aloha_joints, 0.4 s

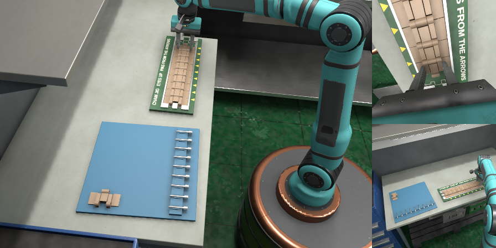R joints 39 7 97 0 76 60, 578 -411 30, 0 0 -100, 99 -15 0, 40. Camera 684 813 896, -7 -68 -73, -100 6 5
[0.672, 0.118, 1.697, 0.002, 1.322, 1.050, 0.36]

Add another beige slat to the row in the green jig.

[0.672, 0.118, 1.698, 0.002, 1.322, 1.051, 0.49]
